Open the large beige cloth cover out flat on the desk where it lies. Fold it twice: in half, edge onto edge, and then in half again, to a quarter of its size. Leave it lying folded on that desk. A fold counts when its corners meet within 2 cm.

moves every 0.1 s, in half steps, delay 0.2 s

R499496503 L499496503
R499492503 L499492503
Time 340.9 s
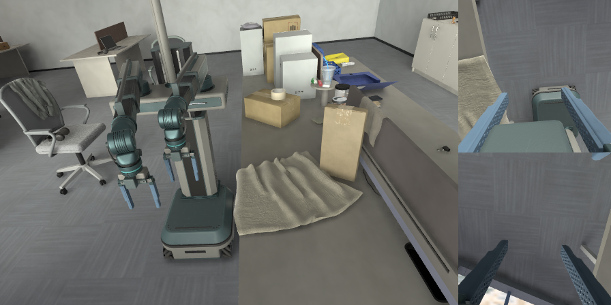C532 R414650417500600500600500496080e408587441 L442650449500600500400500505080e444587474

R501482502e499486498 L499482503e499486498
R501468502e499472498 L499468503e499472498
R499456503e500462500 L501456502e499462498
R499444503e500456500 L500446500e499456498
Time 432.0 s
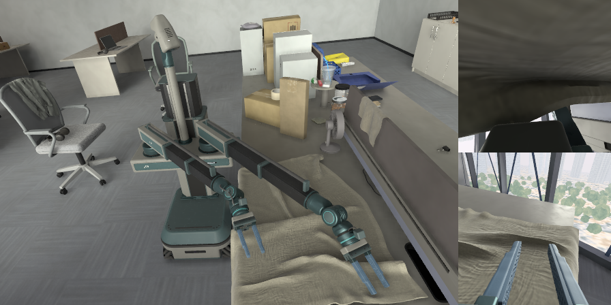C532 R501696399526529408404500473040e469678476 L591708368534548419592500539040e557678441

hold
hold
L500486509495502498500
L501478522490502498500
L507482545495502498500
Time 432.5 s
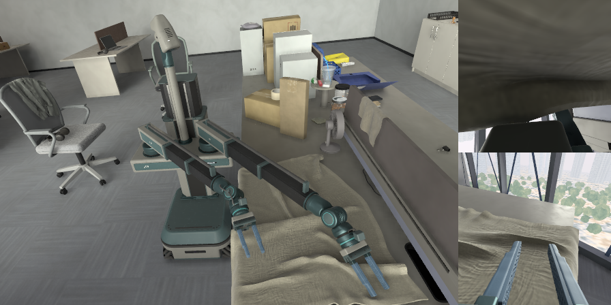C532 R501696399526529408404500473040e469678476 L591708367534548419592500539040e556678439

L509492560
L507502551504502500500
L504510529508500503500
L500508511
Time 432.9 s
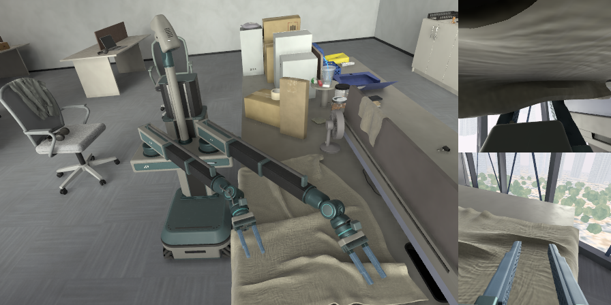C532 R501696399526529408404500473040e469678476 L592707375534545417593500538040e557678449

L500500504503500501500
hold
hold
L498496495
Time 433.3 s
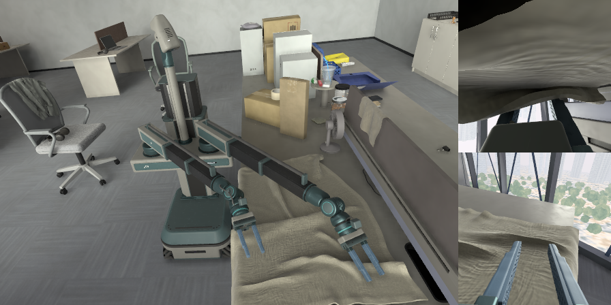C532 R501696399526529408404500473040e469678476 L592708379533548419593500537040e558678451

L498496486
L497498473
L495498463500498500500
L493496459
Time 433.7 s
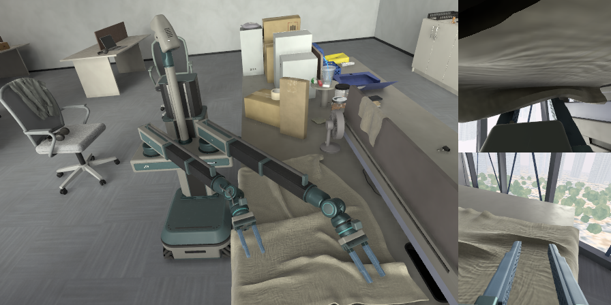C532 R501696399526529408404500472040e469678476 L593708377533548419593500537040e558678450

L493496464500498500500
L497496473
L496496480
L497496488
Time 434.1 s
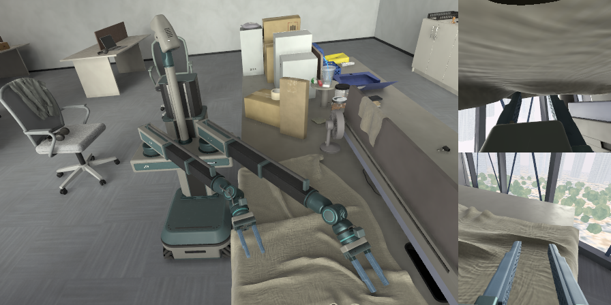C532 R501696399526529408404500473040e469678476 L592708370534548419592500539040e557678442

hold
hold
hold
R482496519501502497500 L493490499497502499500
R461498537502506495500 L488480499492502497500
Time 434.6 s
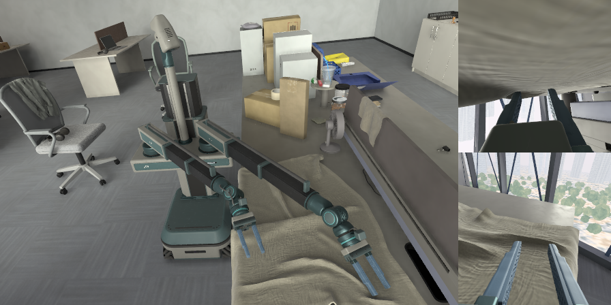C532 R501696399526529408404500473040e469678476 L592708368534548419592500539040e557678440

R438496553503508492500 L482470504489504494500
R422496561503510488500 L474464509487506495500
R413496565504510485500 L459464511485506496500
R414498562505510482500 L445466509487506495500
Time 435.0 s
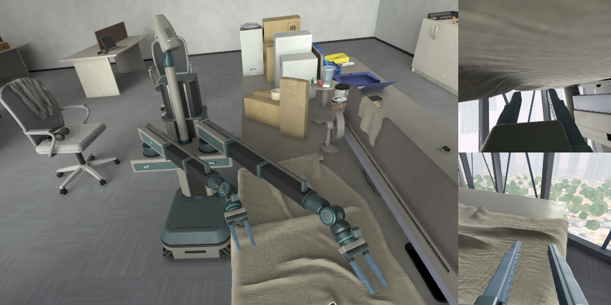C532 R491697407524529407403505477040e463678483 L589705368533542416593499537040e555678442

R414498562506508478500 L426472506489508496500
R413500560507508475500 L415480506492508497500
R410500559508510474500 L406486504495510498500
R415502559509510472500 L402492501497510499500
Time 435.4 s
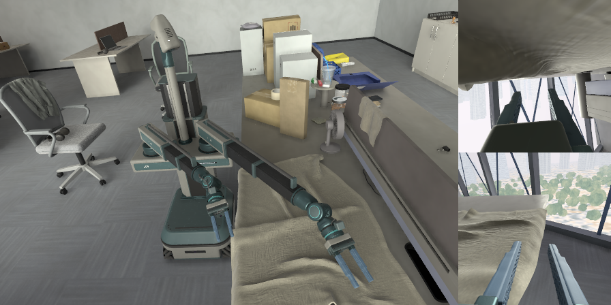C532 R472697420522530407403520484040e446678497 L576700370530534411595500532040e546678447

R416504558511510469500 L406502500503510501500
R422506556511512469500 L411514495508510503500
R433504551509512472500 L425526494514508503500
R445504544508510474500 L438534494519506503500
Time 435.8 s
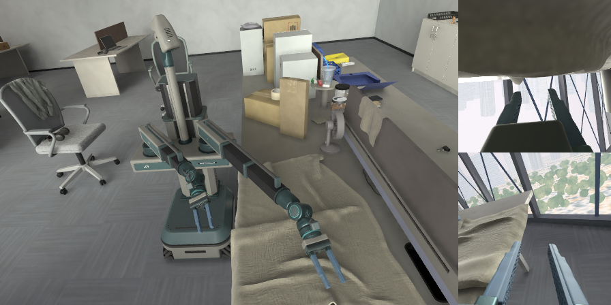C532 R454698433522532408409542493040e428678510 L556700369523534409597500525040e531678449

R460502533506508480500 L457532497518504505500
R475500522503504488500 L478526499515502504500
R488498512502502495500 L491514500
hold
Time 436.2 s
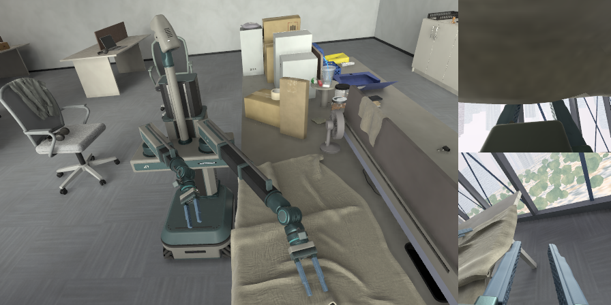C532 R443699441521534408418557502040e417678519 L544707368519546413598500521040e523678446

hold
hold
hold
L497498493500502500500
L494498481
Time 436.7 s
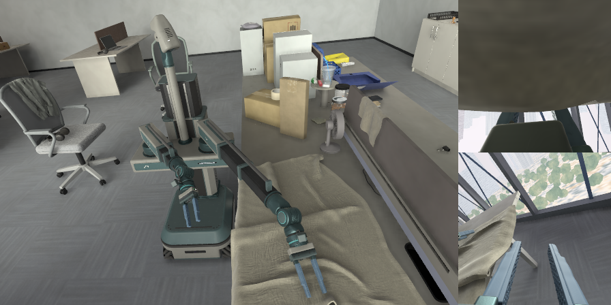C532 R442700442521534408419558503040e416678520 L544708368519548414598500521040e522678445

L493498464
L492498451
L492498447500502500500
L492498447
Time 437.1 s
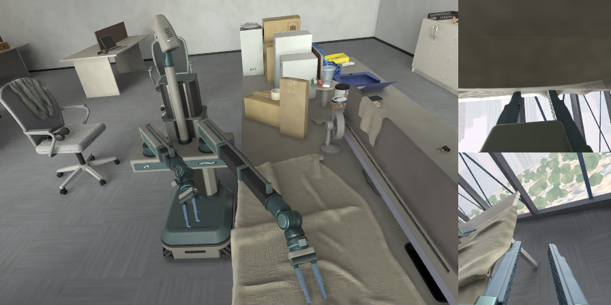C532 R442700442521534408418558503040e416678520 L543708363518548414598500520040e522678441

L494498450
L493498455
L493498464500502500500
L495498474
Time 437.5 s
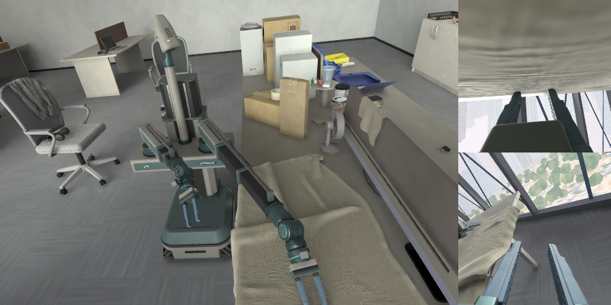C532 R443700442521534408418558503040e416678520 L541708352517548414598500520040e522678430

L498498486
hold
hold
hold
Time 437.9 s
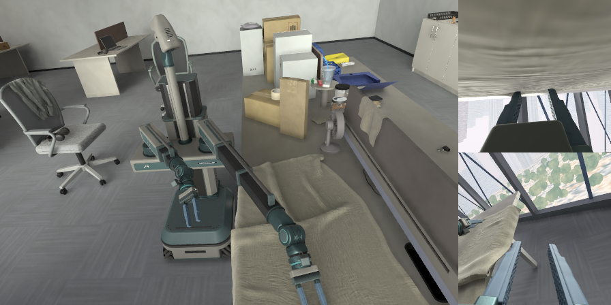C532 R442700442521534408418558503040e416678520 L541708348517548414598500519040e522678425

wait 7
L508484503493498499500
L521472513488498497500
L545462528483496496500
L563458540483492496500
L577468545488492497500
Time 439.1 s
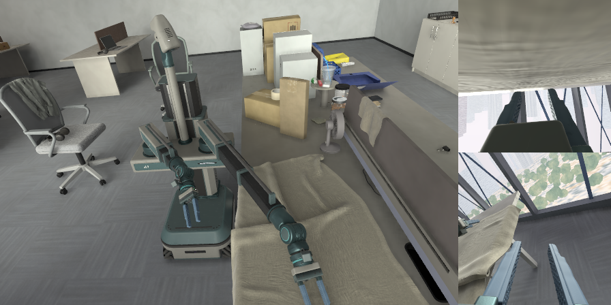C532 R443700441521534408418558503040e416678520 L544705349518543412598499520040e523678427

L579480546493492499500
L581488545497492499500
L579492546497492499500
L580494548500492500500
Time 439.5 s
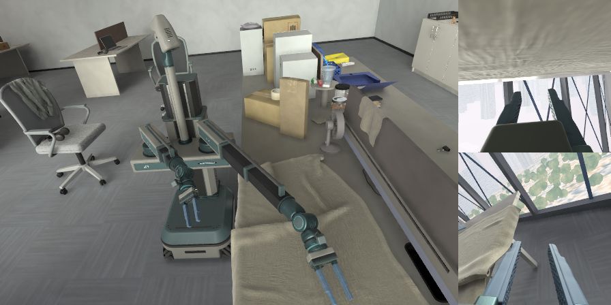C532 R443700442521534408418558503040e416678520 L561701359524536410597500526040e533678437

L578498549500492500500
L577502551503490501500
L575508552505490502500
L565518548511492504500
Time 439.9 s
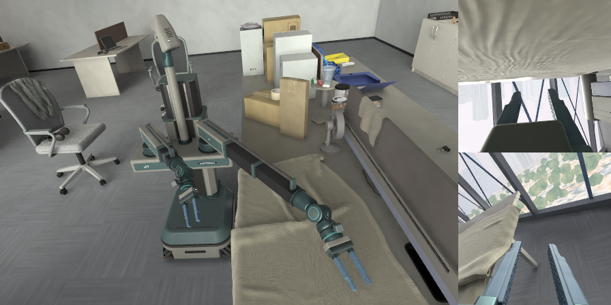C532 R443700442521534408418558503040e416678520 L576701367529536411595500531040e546678445

L553526540515494504500
L537524530515496504500
L521520517512498503500
L508510508
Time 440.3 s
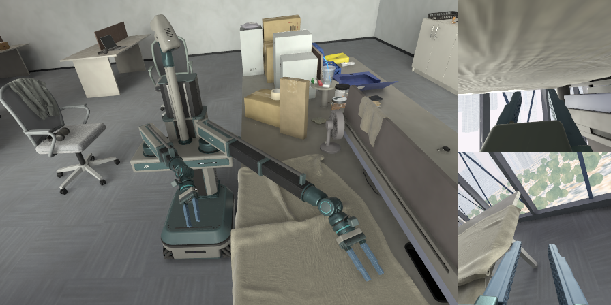C532 R443700442521534408418558503040e416678520 L592706378533544417593500537040e556678451

L502500504503500501500
hold
hold
L500498496
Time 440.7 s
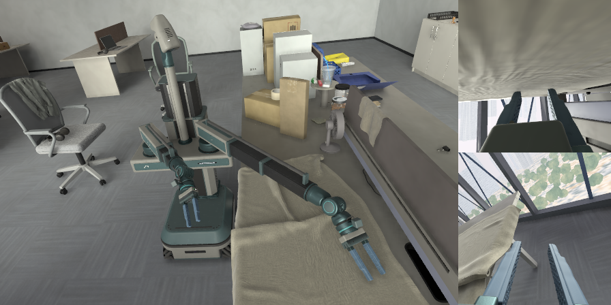C532 R442700442521534408418558503040e416678520 L594708380533548419593500537040e559678452

L501498488500498500500
L501498478500496500500
L500498470
L500498465500498500500
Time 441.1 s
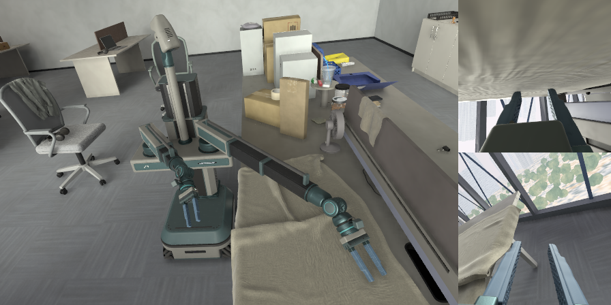C532 R443700442521534408418558503040e416678520 L594708378533548419593500538040e559678450

L499498468500498500500
L497496473500498500500
L497496479500498500500
hold
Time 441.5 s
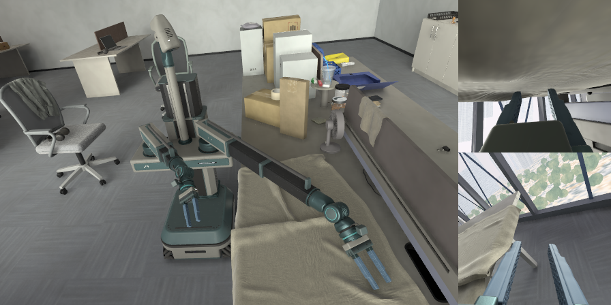C532 R443700442521534408418558503040e416678520 L595708372535548420592500540040e559678444

hold
hold
hold
R498492501 L497492497
R498480501e500482500 L497480497e500482496
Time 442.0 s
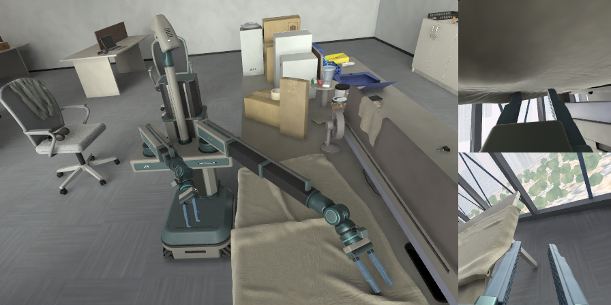C532 R442700442521534408418558503040e416678520 L595708370536548420591500541040e559678442

R499462503e500468500 L497462499e501468497
R499448503e501458502 L498446501e501458502
R499442503e501454502 L499440503e499454503
R498444501e500456500 L499442503e499456503
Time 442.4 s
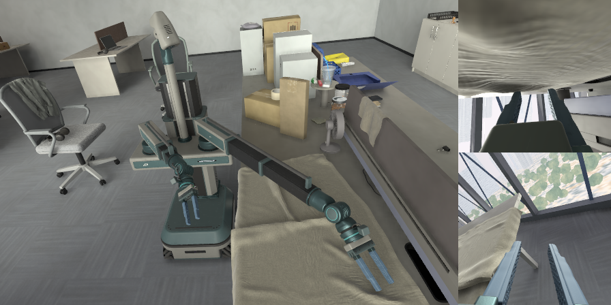C532 R442695442521534408418558503040e416674520 L595704370535548420591500540040e559674441

R499452503e500456500 L499450503e500456500
R499468503e501468497 L498466501e501468497
hold
hold
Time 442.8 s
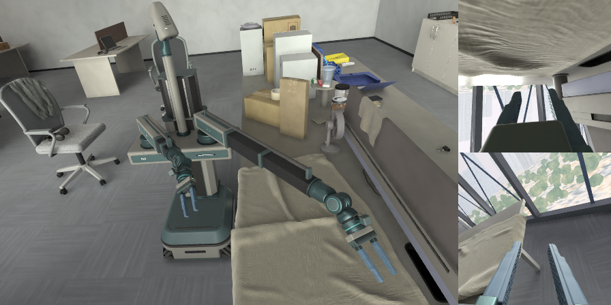C532 R443684442521534408418558503040e416664520 L595694370536548420591500540040e559664441

R498498501
hold
hold
R504506514506494493500 L499498529505500491500
R512518527514488487500 L502500560512498482500
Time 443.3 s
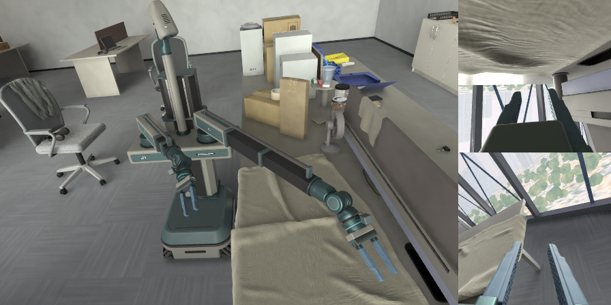C532 R443684442521534408418558503040e416662520 L595693370535548420591500540040e559662441

R518528542522482480500 L503502597520496471500
R527532552528478475497 L505504620528496464497
R529526557531474471500 L505502631531496460500
R530520559532474468500 L507498630531496460500
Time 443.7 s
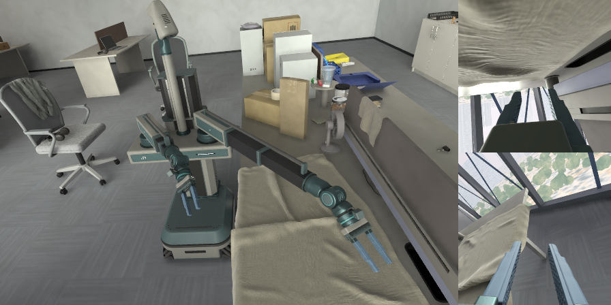C532 R445688447531541414424564503040e413662522 L595694381543550425590485541040e555662450

R533512560532474468500 L506496628533496461500
R535508561531472471500 L505496631537494464500
R540508566534472474500 L505500631540494467500
R543514568539474479500 L504504629546494471500
